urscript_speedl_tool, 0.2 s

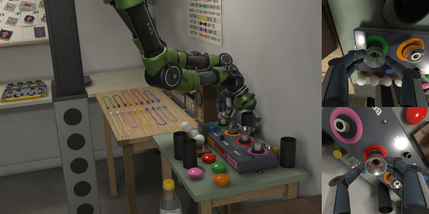R 309 600 1551, 0 100 0, -93 0 36, 41, tips 0 -29 145, 12 29 146, -12 28 146. L 254 603 1763, -12 99 -3, 24 0 -97, 40, tips 0 28 145, 12 -29 146, -12 -29 147. Base. Camera 713, -2 30 95, 100 6 0

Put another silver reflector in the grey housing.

speedl(in_tool([-0.002, -0.008, 0.018, 0.00, 0.00, 0.00]), a=5) # right
rq_move(202) # right
set_thumb([0.000, 0.000, 0.000]) # right
set_index([0.000, 0.000, 0.000]) # right
set_middle([0.000, 0.000, 0.000]) # right
speedl(in_tool([0.000, 0.000, 0.025, 0.00, 0.00, 0.00]), a=5) # left
rq_move(203) # left
set_thumb([0.000, 0.000, 0.000]) # left
set_index([0.000, 0.000, 0.000]) # left
set_middle([0.000, 0.000, 0.000]) # left
set_base([0.000, 0.000, 0.00])
